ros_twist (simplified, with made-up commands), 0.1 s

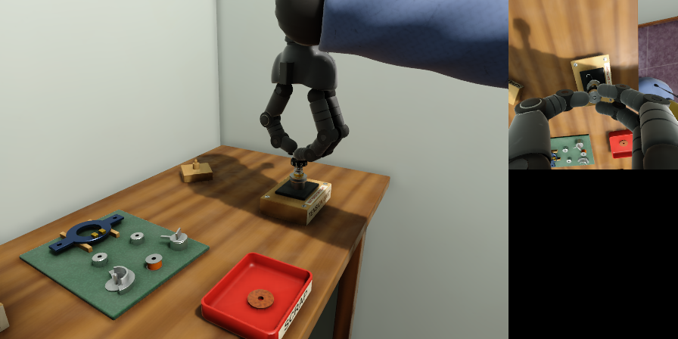R 791 -68 95, 1 0 -100, -89 -45 0, 10, tips 0 -17 158, 15 15 160, -15 14 160. Base. Camera 287 188 289, 88 -31 -37, -33 -94 1

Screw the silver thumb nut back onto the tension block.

twist: {linear: {x: -0.005, y: 0.001, z: 0.000}, angular: {x: 0.00, y: 0.01, z: 0.04}}
gripper: {position: 0.010}
thumb: {thumb_x: 0.000, thumb_y: -0.021, thumb_z: 0.000}
index: {index_x: 0.000, index_y: 0.030, index_z: 0.010}
middle: {middle_x: 0.000, middle_y: 0.028, middle_z: 0.010}
cmd_vel: {linear: {x: 0.000, y: 0.000}, angular: {z: 0.00}}
